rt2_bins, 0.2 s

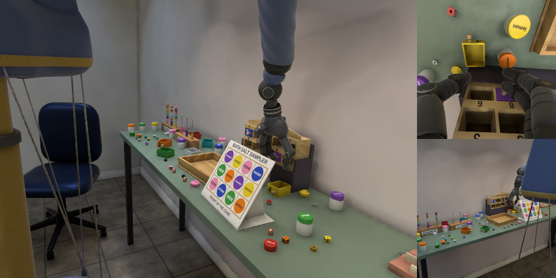R 509 -717 112, 23 -11 -97, 45 89 0, 59, tips 0 -41 177, 15 40 178, -15 40 178. Base. Camera -453 -1041 442, 81 53 -26, 55 -83 4

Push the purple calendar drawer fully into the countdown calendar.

0 128 128 128 128 128 128 156 128 128 128 128 128 128 128 128 128 128 128 128
